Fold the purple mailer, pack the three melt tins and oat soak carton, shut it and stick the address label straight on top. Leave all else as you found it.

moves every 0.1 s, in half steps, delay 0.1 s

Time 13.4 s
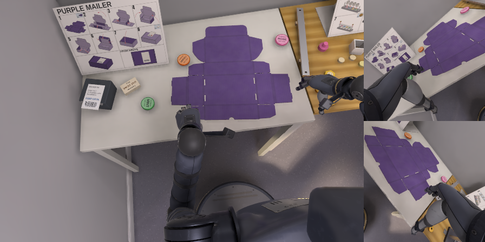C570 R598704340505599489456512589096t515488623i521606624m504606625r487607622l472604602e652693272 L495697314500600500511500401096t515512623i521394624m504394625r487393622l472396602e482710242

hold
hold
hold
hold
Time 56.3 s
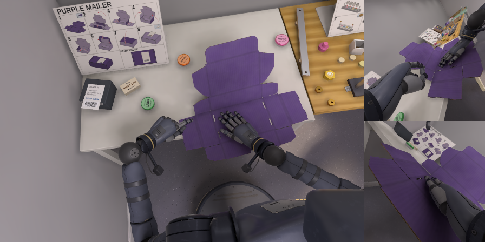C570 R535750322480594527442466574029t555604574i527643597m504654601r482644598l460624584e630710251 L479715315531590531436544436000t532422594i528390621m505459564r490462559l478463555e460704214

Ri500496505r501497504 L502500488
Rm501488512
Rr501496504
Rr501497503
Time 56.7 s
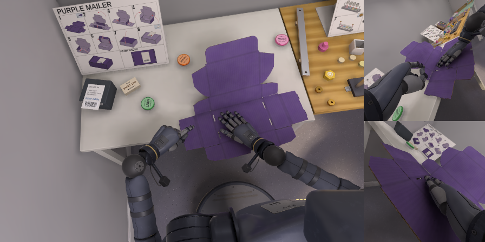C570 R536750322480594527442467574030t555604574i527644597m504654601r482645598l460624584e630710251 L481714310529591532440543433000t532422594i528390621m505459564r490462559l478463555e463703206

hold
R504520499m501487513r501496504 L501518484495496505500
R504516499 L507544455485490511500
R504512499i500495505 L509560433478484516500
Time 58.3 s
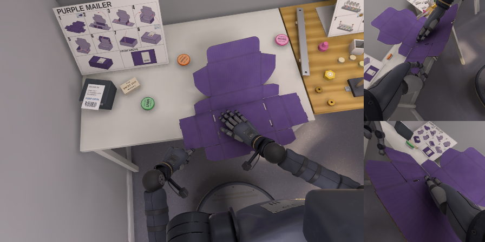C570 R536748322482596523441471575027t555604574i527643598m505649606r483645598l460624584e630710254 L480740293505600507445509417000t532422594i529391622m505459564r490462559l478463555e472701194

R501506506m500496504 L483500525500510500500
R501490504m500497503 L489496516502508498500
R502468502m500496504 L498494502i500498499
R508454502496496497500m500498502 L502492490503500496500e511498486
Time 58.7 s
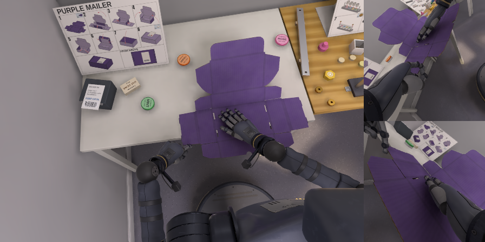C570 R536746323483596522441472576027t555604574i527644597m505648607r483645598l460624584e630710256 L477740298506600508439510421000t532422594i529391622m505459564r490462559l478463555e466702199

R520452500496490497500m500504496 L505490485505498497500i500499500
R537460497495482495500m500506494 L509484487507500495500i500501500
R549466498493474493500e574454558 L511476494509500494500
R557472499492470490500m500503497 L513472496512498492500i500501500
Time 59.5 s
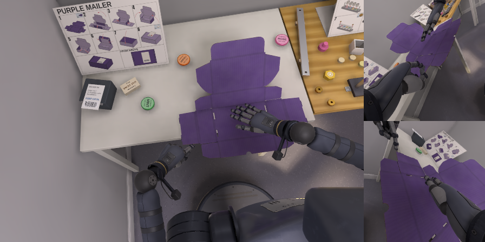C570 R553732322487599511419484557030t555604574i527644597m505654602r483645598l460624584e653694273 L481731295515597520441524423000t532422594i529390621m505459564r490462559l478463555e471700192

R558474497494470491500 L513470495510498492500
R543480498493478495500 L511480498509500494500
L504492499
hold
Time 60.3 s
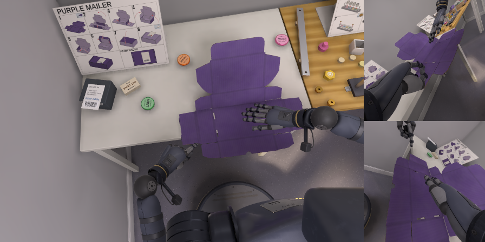C570 R565726322492600503408491539030t555604574i527644597m505654602r483645598l460624584e664679279 L484725295521594528444534425000t532422594i529390621m505459564r490462559l478463555e474699189

Lt495564532i495486491m499477542r499492535l501502517
Lt487596516i493485489m499436549r495455556l497480545
Lt483590492i495487490m499421530r492414542l492435543
Lt488555483m499431502r497416512l490412510
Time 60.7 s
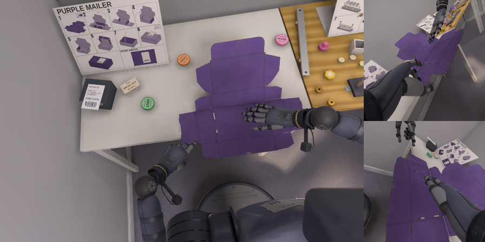C570 R565726322492600503408491539030t555604574i527644597m505654602r483645598l460624584e664679279 L484725295521594528444534425083t525497626i523376611m504421615r486442608l477458589e474699189

Lt494524485m500469491r503450491l493436488
Lm500487494r504483492l499474484
Lt499504496r502493496l500491491
Lt500502498r501496497
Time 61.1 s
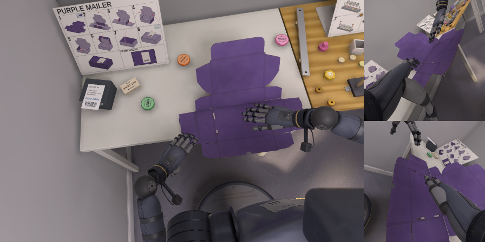C570 R565726322492600503408491539030t555604574i527644597m505654602r483645598l460624584e664679279 L484725295521594528444534425096t516535608i522370607m504372608r487372607l469379589e474699189

hold
Rt512493503i499498502m500499501 Lt498500499m500499500
Rt529467515i497494505m500494503r501498501 Lt499500500l500498498
Rt525433531i495490508m500488505r502494504l503500500
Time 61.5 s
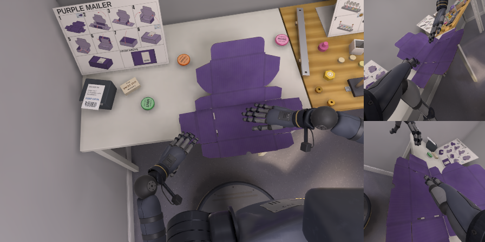C570 R565726322492600503408491539031t558603575i527643597m505653602r483645598l460624584e664679279 L484725295521594528444534425096t515536606i522370607m504370608r488369604l469376585e474699189

Rt493405538i495489508m499484504r503493504l506501500
Rt448398523i497492505m499487502r504489505l508501499 Lt501500499
Rt435423503l506501499
Rt453460493m500494500
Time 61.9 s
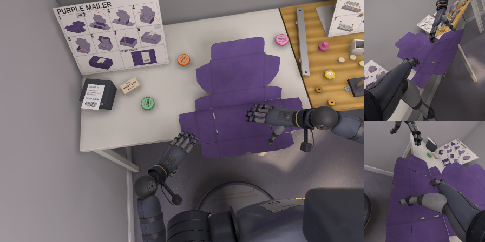C570 R565726322492600503408491539096t550493618i521630607m504635608r487634604l467625584e664679279 L484725295521594528444534425096t515536606i522370607m504369608r488369604l469375583e474699189

Rt478482490
Rm500498500l501500500
R498500502500498498500t497500499i500497503m500496503r500496503l502498503 L504498501t500497503i499503503m500504503r500503503l501502503
R489504522499488496500t499509508i500488510m500488510r500487510l503491511 L529496500505498497500t500490509i499512510m500512510r500512510l503509510
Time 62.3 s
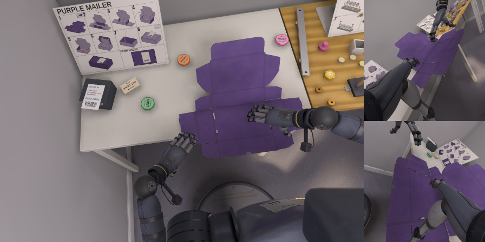C570 R565726322492600503408491539096t516465608i521630607m504630608r488631605l469625583e664679279 L484725295521594528444534425096t515536606i522370607m504369608r488369604l469375583e474699189

R479506543499476494500t500512509m500488510r500487510 L555494501507496495500t500488510i500512510m500512510r500512510l502509510
R484504538499480496500t500510507i500488509m500488509r500488509l502490510 L547496501505496497500i500514510m500512509r500513509l502511510e510492482
Rt500507504i500488508m500488508r500488508l501490508 L518498502502498498500t500493505i500514509m500513508r500513508l500511509e448472484
Ri500488507m500487506r500488506l500489508 Li500514508m500513507r500512507l500511508e409458486
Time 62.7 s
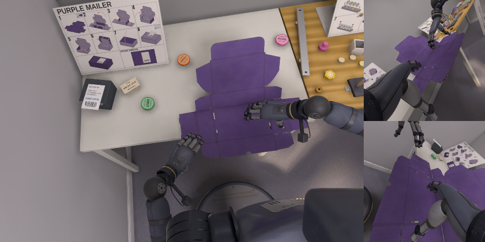C570 R562727328495600501404495527096t515477617i521616618m504616620r488616616l472614595e659679287 L492724295522593531446538425096t515525616i521385619m504383620r488383616l472387596e473696186

R498498498t500503501i500487506m500487504r500487504l500490507 L498500498t500496502i500514505m500513504r500511505l500510507e404452493
Rt500503502i500494503m500495502r500495502l500496503 Lt500496502i500513503m500512502r500512502l501509506e406448502
Rt500507504i500497502m500496501r500496501l500498502 Lt500493503i500510500m500512500r500512500l501508504e409446508
Rt500508504i500497501m500498500r500498500l500497501 Lt500492504m500505500r500509500l500506503e413446515
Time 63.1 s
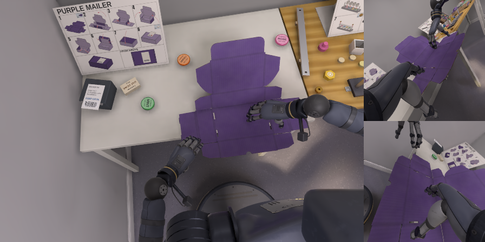C570 R562727328495600502404495527096t515481619i521604625m504603625r488604622l472604602e659679287 L492724295522592531446538425096t515519619i521403627m504398625r488397622l472398604e458689185

Lt500489504i500498498m500505500e420446523
Rt500506502l500500501 Lt500490503i500499499l500501500e427446526
Rl500502499 Lt500491502l500501500e435448530
Rt500504501l501498502 L500500500t500493501l500501501e443452531
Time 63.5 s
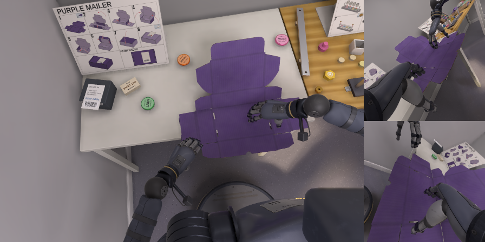C570 R562727328495600502404495527096t515489623i521598626m504601625r488601622l472601603e659679287 L492724295522592531446538425088t515508624i521405626m504406625r488406622l472404606e441677189

Lt500495500e451458533
Lt500496500e457462530
Rl500501500 Li500502500m500501500e466466528
Li501500500m499500500e473472525
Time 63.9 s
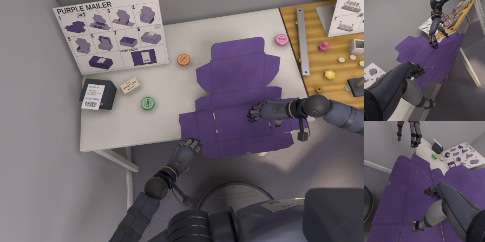C570 R562727328495600502404495527092t515493624i521598627m504601625r488601622l473599605e659679287 L492724295522592531446538425079t515501625i521407625m504407625r488406622l472405607e430668196

Li500499500m499500500e477476524
R500500500 Li500499500m500499500e480478520
Le484482517
Lm501500500e486484518
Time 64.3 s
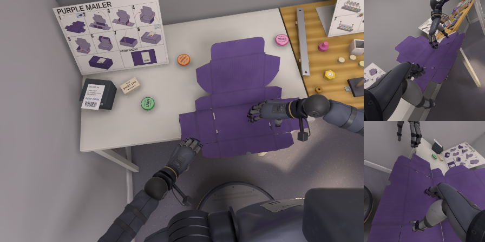C570 R562727328495600502404495527092t515493624i521598627m504601625r488601622l473600605e659679287 L492724295522592531446539425078t515500625i521407625m504407625r488406622l472405607e424661202

Le486484518
Le489486516
Le489486514
Le489486512
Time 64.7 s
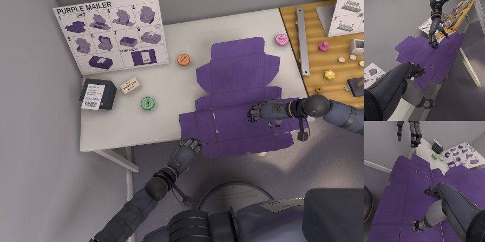C570 R562727328495600502404495527092t515493624i521598627m504601625r488601622l473600605e659679287 L492724295522592531446538425078t515500625i521407625m504407625r488406622l472405607e422659205

Li500502500m500502500r500501500l500499500e491488513
R492502519500490498500 L522498500502498498500t500491500i500505500m500505500r500510500l500507502
R479506543499476494500 L553494500507496495500i500505500l501509502e528556483
R474508550498472491500 L573492500509494494500t500497500i500505500m500505500r500504500l500506502e546580475
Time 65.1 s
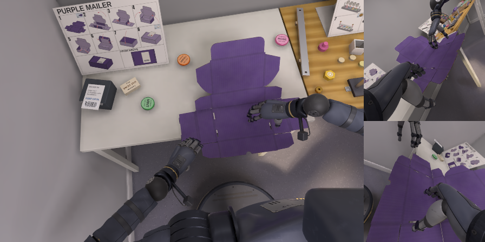C570 R561727331496600502403496522092t515493624i521598627m504601625r488601622l473600605e655679291 L496724295523592533447540425071t515496625i521410625m504410625r488411622l472410609e423663205

R477512544497474493500 L575492501509494494500t500497500i500505500m500505500r500502500l500501499
R486520528499484496500 L577490501512494492500t500497500i500503500m500501500l499498499
R496530511500492498500 L577490501512494492500t500501500i500501500m500501500r500501500l499497499
R500536502 L578490499509494494500t500498500i500502500m500502500r500501500l499497498
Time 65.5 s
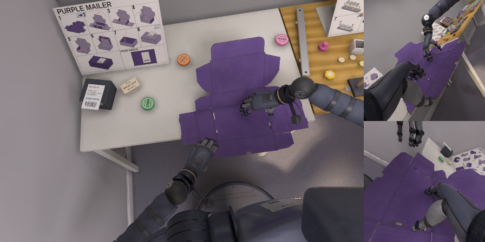C570 R557731339501600500400501506092t515493624i521598627m504601625r488602622l473600605e647680297 L512722296526587541453549426061t515491625i521415625m504414625r488415622l473417611e437681199

R500538500 L577492501509494494500t500488499i500508500m500505500
R500528500 L569514504509490494500t500501500i500501500m499500500l499497498
Ri500505498 L558542505507486495500t500502500m499500500
Rm499501502 L541560508505488497500i500496500m500499500
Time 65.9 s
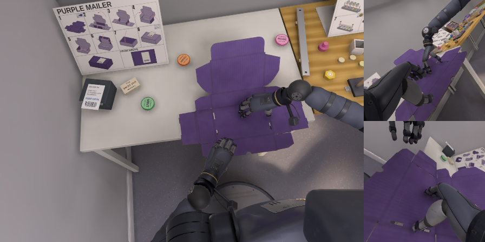C570 R557735339499600501400499506092t515493624i521598627m504600624r488602622l473600605e647681296 L528723296526583549460555427055t515487625i521419625m504416625r488415622l473417611e459694192

Ri500506497 L522564511503492496500
Ri500508497 L506552520
Ri500508496m499502501 L500532531500498500500
R502520500i500508496m499502501 L500510539498498502500
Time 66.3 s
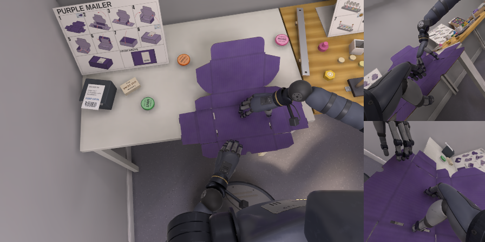C570 R557735339498600501400498506092t515493624i521599626m504600625r488602622l473600605e647681296 L532734299525582552465558426060t515490625i521416625m504416625r488416622l473417611e468697190

Ri500504497 L502496543493498503500
Ri500501499m499503502 L503480537487496505500
Ri500498500m499503502 L504466529480490508500t499498500
Ri500498501 L503464525476488509500t499494500e510526553
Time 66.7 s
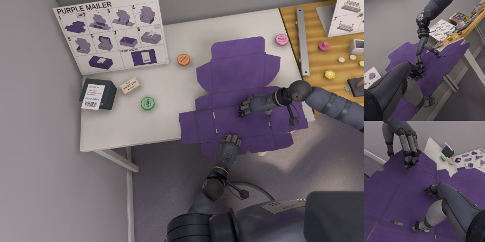C570 R556735339498600501400498506094t515492624i521603624m503600625r488602622l473600605e647681296 L532734306522585548465553423065t516496624i521416625m504416625r488416622l473417611e468702199

Rm500504502 L505468525471488511500t499491500e516528562
L503474527469488510500t500488500e531530567
Rm501504501 L502480529469488510500t500486500
L503484527467488510500t501485500
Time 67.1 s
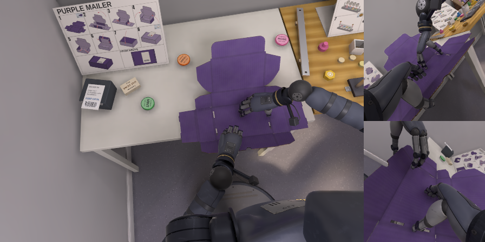C570 R556735339498600502400498506093t515493624i521601625m503600626r488602622l473600605e647681296 L532728310510595529470531410066t514497624i521416625m504416625r488416622l473417611e474709214

Rm502505501 L502486529468486508500t502485500e543524582
L500492529470486508500t503486500e527516591
L498496530470488508500t503487500e515508597
Rt500499500 L498498530468488506500e511502596
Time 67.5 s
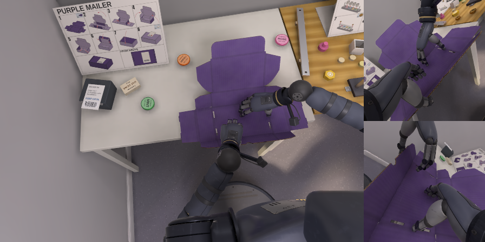C570 R557735339498600502400498506093t515493624i521601625m503601626r488602622l473600605e647681296 L532726314502600508478508403060t514491624i521416625m504416625r488416622l473417611e480713232

Rm502505500 L498502532469486504500e510494592
L496506532469486504500t502491500e507490587
L496508530470486506500e504486580
L496512522479490504500t502494500e498488559
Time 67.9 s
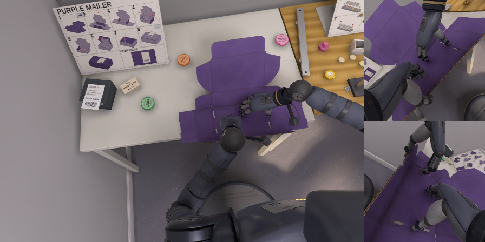C570 R557735340498600502400498507093t515493625i521601625m504601625r488602622l473600605e647681296 L531727318499599485487485402056t515487624i521416625m504416625r488416622l473417611e481711249

L497520514487494502500e488492528
L498530508t502495501e484494509
L497534505t501496501e481494502
L497534505498500500500e486498497
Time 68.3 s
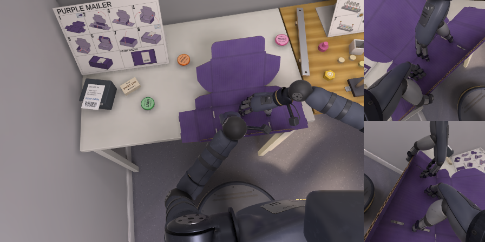C570 R557735340498600502400498507093t515493625i521601625m504601625r488602622l473600605e647681296 L531731320498597477491477403056t517487625i521416625m504416625r488416622l473417611e479709253

Rt500498499 L497532505t499497500e493500495
L497528504t499498500
Rm502505500 Lt499499500
Rm503505501 L496526497493500503500t499500500i501495501m500497501
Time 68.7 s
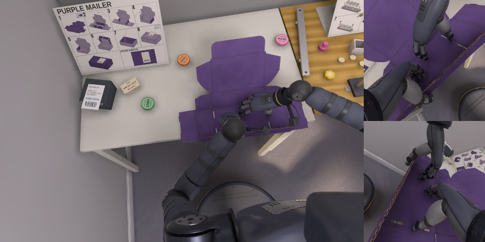C570 R557735339498600502400498507094t514493624i521601625m503601625r488602622l473600605e647681296 L531733321499598479491479403052t516487625i520420625m504419625r488416622l473417611e478709253

L496524497491500502500t498500500i501494501m500496501l499496499
Rt502499500 Lt498501500i501493501m500495501
R503518496i500501500r500501500 Li501492501
R503496496495504495500t502491497i500509497m502513498r500509498l499507496 Lt499501500m499494501
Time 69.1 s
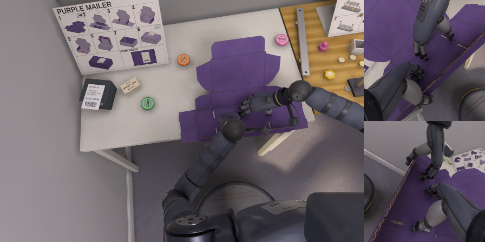C570 R557735339498600502400498507095t514492624i521601625m504603625r488602622l473600605e647681296 L531733321499598479491479403054t515488625i521420625m504419625r488416622l473415610e478709253

R502464498495512495500t502484492i500516491m502518493r500516494l499516489 Li501491501l500498499
R505438505495520497500t502479488i500522486m500522486r500523486l498519485 Lt499500499i501490501m499494501
R511436506492524500500t498479485i500518487m498517486r500517488l498517484 Li501489500m500493501
R515452505489526502500t498487490i500513490m498507492 Li502488500m500493501
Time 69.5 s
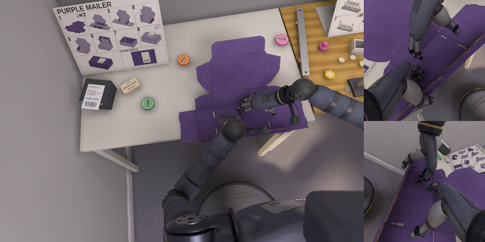C570 R557728339500600499401500515096t517477617i521616618m506621619r488617615l472614595e649679297 L531733321499598480491479403057t515491625i521420625m504418625r488416622l473416611e478709253

R520466504489526504500t498494494m499503495r500507494 Li502487500
R524474503487528505500i500503497l499505494 L496526499
R531480500484530507500l499503496 Li502486500m500493501
R535484499484530509500l499503496
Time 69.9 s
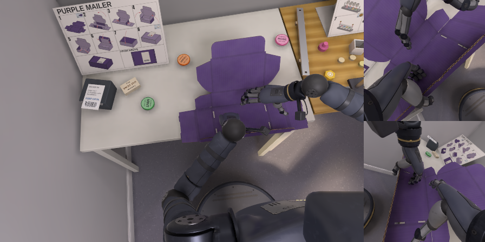C570 R562719338495599490407499537096t515464607i521629607m504630609r488630605l470623586e656676293 L531733321499598480491480403058t515491624i521420625m504417625r488416622l473416611e478709253

R539488500484530511500 Li502485500
R541492500482532511500 Lt499498501i502484500m499492502
R543494500481532513500
R543498500483532513500 Li502483500
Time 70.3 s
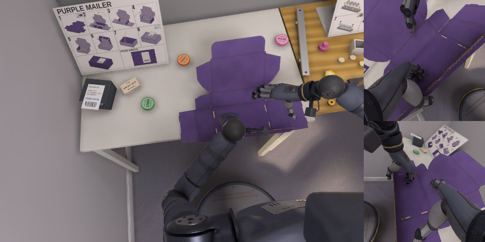C570 R570715336484597481418498558096t515464607i521629607m504630608r488631604l470623585e664673286 L531733321499598480491480403058t515491624i521419625m504417625r488416622l473416611e478709252

R544500503484532511500
R544504507484530511500 Li502482499
R543506509485528511500
R543510511487526512500 Li502482499
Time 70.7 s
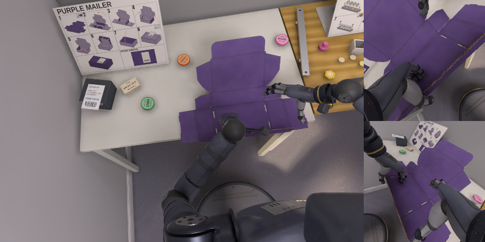C570 R579715336470592475434499575096t515464607i521629607m504630608r488631604l470623585e672670278 L531733321499598480491480402058t515491625i521419626m504416625r488416622l473416611e478709252

R544514513489524512500e528474471 Li502481499
R545518517491524513500e524476472
R547522520491524513500 Li502480498
R549526522491524515500
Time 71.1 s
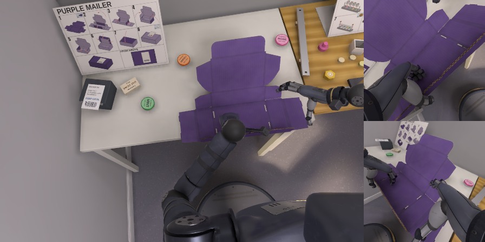C570 R587716337459588476447499585096t515464607i521629607m504630608r488631604l470623585e676666273 L531733320499598480491480403058t515490625i521419626m504416625r488416622l473416611e478709252

R548528524491524515500 Lt499498499
R533532529492518511500 Li503481498
R513538537495512507500
R496542542497506505500 Li502484498
